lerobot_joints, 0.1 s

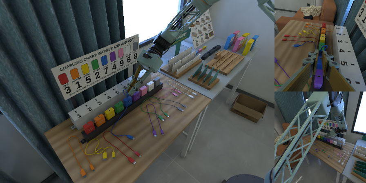R joints -1 53 89 64 61 -135, 895 278 147, -1 79 -61, 100 1 -1, 11. Torso joints 90. Camera 370 715 744, 55 -51 -66, -69 -72 -2
{"j1.pos": -0.7, "j2.pos": 52.6, "j3.pos": 89.3, "j4.pos": 64.4, "j5.pos": 61.3, "j6.pos": -134.5, "grip.pos": 7, "t1.pos": 89.8}

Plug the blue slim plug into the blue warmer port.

{"j1.pos": -0.7, "j2.pos": 52.9, "j3.pos": 89.3, "j4.pos": 65.0, "j5.pos": 60.7, "j6.pos": -135.0, "grip.pos": 0, "t1.pos": 89.9}
